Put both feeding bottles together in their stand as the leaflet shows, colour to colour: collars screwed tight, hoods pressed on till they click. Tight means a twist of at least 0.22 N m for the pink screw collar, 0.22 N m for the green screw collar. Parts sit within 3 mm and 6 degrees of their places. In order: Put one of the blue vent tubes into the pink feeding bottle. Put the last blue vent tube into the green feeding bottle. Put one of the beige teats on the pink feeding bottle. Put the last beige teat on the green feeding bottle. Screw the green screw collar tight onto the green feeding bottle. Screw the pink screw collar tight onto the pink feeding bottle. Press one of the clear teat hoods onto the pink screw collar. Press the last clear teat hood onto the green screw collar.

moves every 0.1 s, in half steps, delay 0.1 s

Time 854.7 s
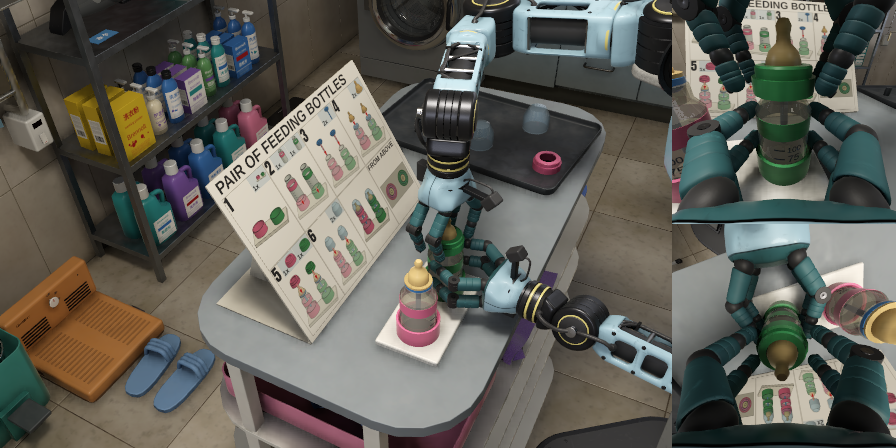C540 R528677449500600500437500423055t518464631i519535631m481536631r481464631e555623521 L530691449422500562562500578048t519532630i519467631m481467631r481532631e632686367

R502500498500348500500e498496498
R502500500500348500500
R502500500500348500500
R502498498500348500500
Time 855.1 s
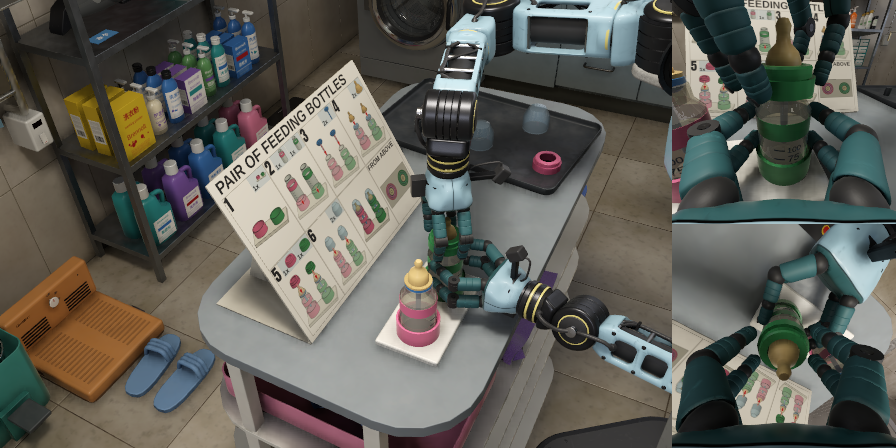C540 R528677449501600500520500402055t518464631i519535631m481536631r481464631e555623521 L529691449422500562562500578048t519532630i519467631m481467631r481532631e632685367

R502498498500350502500e498494498
R502498498500350502500
R502498498500348502500
R502498498500348500500
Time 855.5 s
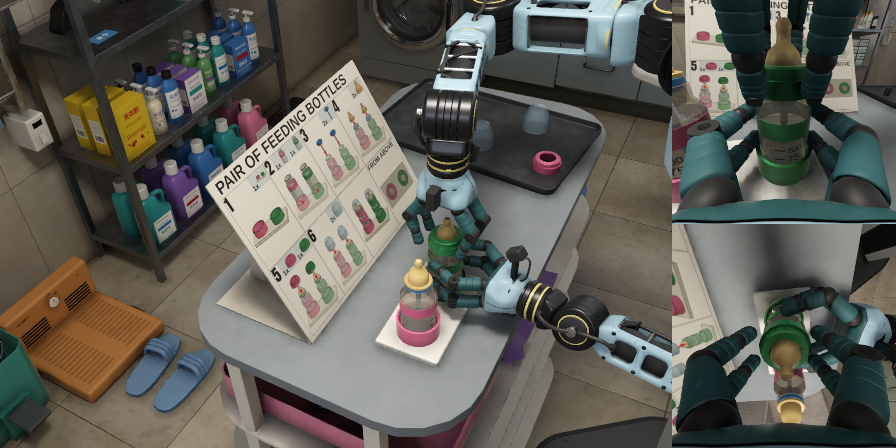C540 R528677449500600500588500453055t518464631i519535631m481536631r481464631e555622521 L529691449422500562562500578048t519532630i519467631m481467631r481532631e632686367

R502498498502348500500e500492502
R502500500500352502500
R502500500500368502500
R504500499500392500500
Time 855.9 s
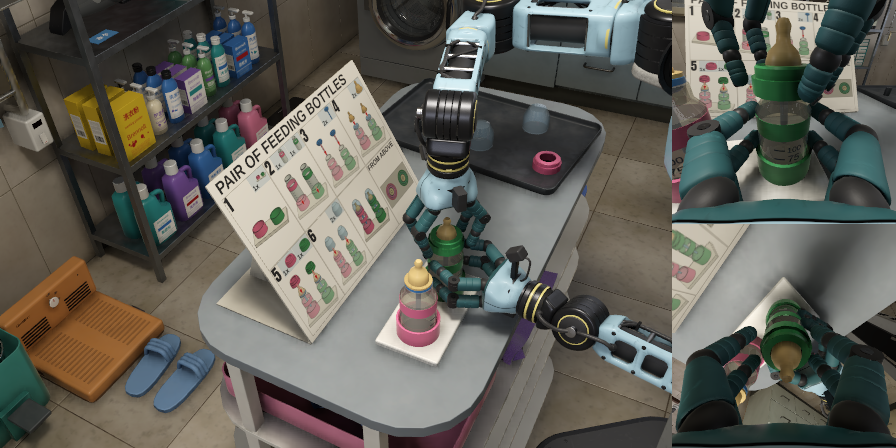C540 R528677449500600500592500539055t518464631i519535631m481536631r481464631e555621521 L529691449422500562562500578048t519532630i519467631m481467631r481532631e633685367

R504498499500432500500
R502498498500466500500
hold
hold
